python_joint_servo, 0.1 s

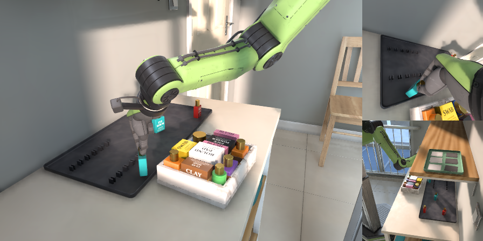R joints -1 37 90 -98 102, 363 -499 866, -1 -2 -100, -26 -97 2, 3, tips 15 35 124, 16 61 125, 7 44 69, -10 41 61. Torso joints 818. Base. Camera 649 -9 1189, -59 -70 -41, -76 65 -1
arm.servo_j([-0.022, 0.644, 1.572, -1.717, 1.789])
arm.gripper.move(0.003)
arm.move_thumb(0.015, 0.035, 0.124)
arm.move_index(0.016, 0.061, 0.125)
arm.move_middle(0.007, 0.044, 0.069)
arm.move_ring(-0.010, 0.041, 0.061)
torso.move(0.818)
base.move(0.000, 0.000, 0.000)

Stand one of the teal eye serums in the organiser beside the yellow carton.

arm.servo_j([-0.022, 0.663, 1.631, -1.782, 1.785])
arm.gripper.move(0.000)
arm.move_thumb(0.016, 0.045, 0.120)
arm.move_index(0.017, 0.051, 0.122)
arm.move_middle(0.007, 0.044, 0.067)
arm.move_ring(-0.010, 0.041, 0.059)
